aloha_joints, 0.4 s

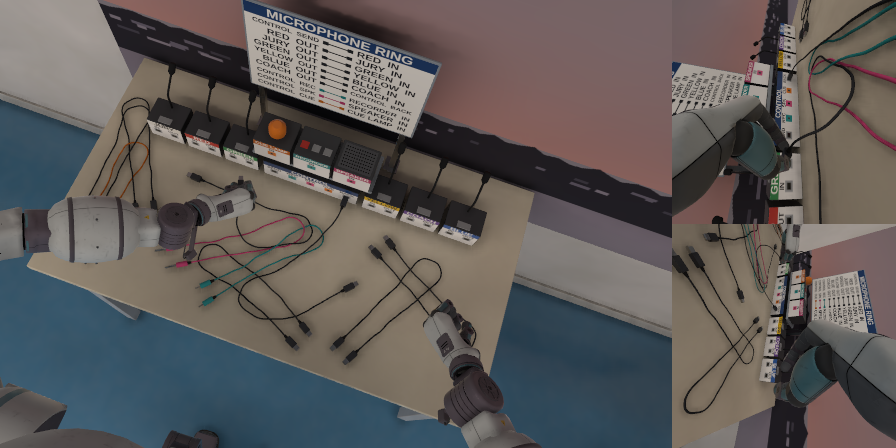R joints 74 93 -88 127 24 -21 1, 560 -441 212, 62 -34 -70, 49 87 1, 11, tips 21 36 153, 23 80 155, 9 54 93. L joints 70 52 -92 105 -11 -33 36, 728 163 72, 70 20 -68, -43 88 -18, 1, tips 17 -43 153, 25 -72 155, 8 -56 78. Torso joints 547. Base. Camera 218 -181 1477, 34 5 -94, 34 -94 7
[1.214, 0.900, -1.606, 1.837, -0.200, -0.569, 0.624, 0.01, 0.017, -0.043, 0.153, 0.025, -0.072, 0.155, 0.008, -0.056, 0.078, 1.283, 1.620, -1.540, 2.214, 0.413, -0.367, 0.022, 0.09, 0.021, 0.036, 0.153, 0.023, 0.080, 0.155, 0.009, 0.054, 0.093, 0.547, 0.000, 0.000, 0.000]

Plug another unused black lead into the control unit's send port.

[1.319, 0.870, -1.704, 1.720, -0.145, -0.207, 0.519, 0.00, 0.022, -0.060, 0.147, 0.027, -0.056, 0.149, 0.009, -0.055, 0.079, 1.283, 1.620, -1.540, 2.214, 0.414, -0.367, 0.022, 0.09, 0.020, 0.036, 0.153, 0.023, 0.080, 0.155, 0.009, 0.054, 0.093, 0.547, 0.000, 0.000, 0.000]
